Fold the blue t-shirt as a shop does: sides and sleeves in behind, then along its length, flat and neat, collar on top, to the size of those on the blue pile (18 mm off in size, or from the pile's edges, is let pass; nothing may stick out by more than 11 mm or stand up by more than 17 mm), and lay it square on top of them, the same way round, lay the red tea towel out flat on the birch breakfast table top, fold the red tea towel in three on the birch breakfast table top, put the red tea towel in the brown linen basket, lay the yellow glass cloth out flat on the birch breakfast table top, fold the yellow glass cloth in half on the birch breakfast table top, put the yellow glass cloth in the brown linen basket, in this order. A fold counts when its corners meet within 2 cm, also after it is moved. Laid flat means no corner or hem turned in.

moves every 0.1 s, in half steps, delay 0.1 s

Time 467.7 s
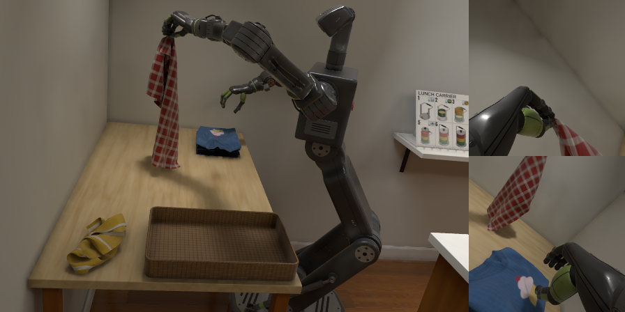C523 R515637718466594494407466484047t515516624i521578625m504578625r488578622l473581609e625598750 L451554641438565544552576462000t515461624i522450625m506452625r488453621l472451609e520540538

hold
hold
hold
hold
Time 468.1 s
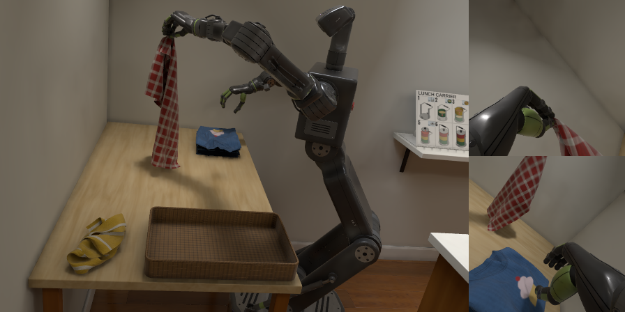C523 R515637718466594494407466484047t515516624i521578625m504578625r488578622l473581609e625598750 L451554641438565544552576462000t515461624i522450625m506452625r488453621l472451609e520540538

R495498481t500505500i500496500m500495500r500495500l500494500 L499502494
R487498464502498498500 L495504491500498500500
R478500447501496494500t500505500i500496500m500495500r500495500l500494500 L492508485500496500500
R470502436501496494500t500501500i500499500m499500500r500497500 L489512481500494500500
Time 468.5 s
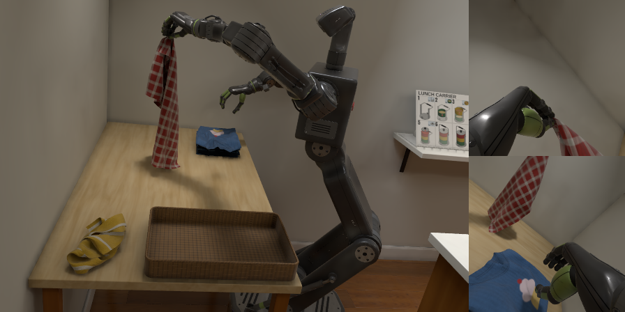C523 R514637716467594494407466484043t515518624i521576625m504575625r488576622l473578609e622603750 L451554640438565544553576462000t515461624i522450625m506452625r488453621l472451609e520541538

R469504428501496494500t500507499i500497500m500498500r500498500 L487514482500494498500
R469506426501496494500t500502500 L487512484500494498500
R469508428501496494500t500509498i500496499m500497499 L489510483500494500500
R467510430501496494500t500499500i500501500m500500501 L491512483500494500500
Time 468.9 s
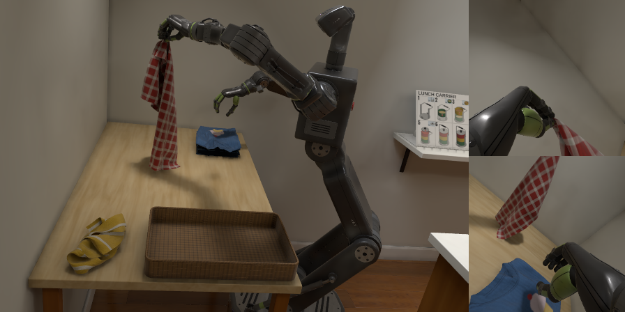C523 R508638702471596494406471481034t515523624i521572625m504572625r488572622l473574609e608618744 L448557637436565541555576464000t515461624i522450625m506452625r488453621l472451609e519542537

R467512430501496494500i500500501m500500501 L489512483500496500500
R468514432503496495500t500496501i500501501m500500501 L489512483500496500500
R468516432503496495500 L489512483500494500500
R466516432501496494500 L489512483500494500500
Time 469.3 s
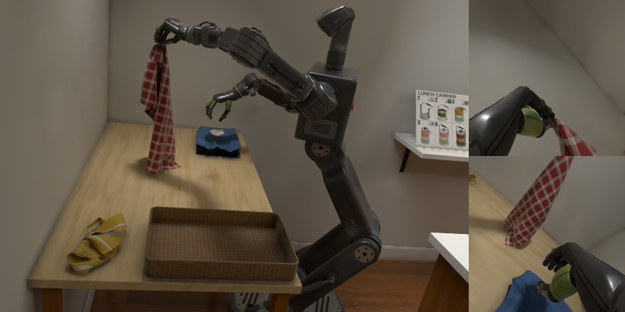C523 R499641686477597495406476477033t515524624i521571626m504571626r488572622l473574609e592627736 L445561634435566538556575466000t515461624i522450625m506452625r488453621l472451609e519544536

R466518434501494494500 L489512483500494500500
R466522436501494496500 L487512484500494500500
R467526438501496496500 L490512485500494498500
R467530440501496494500 L490512485
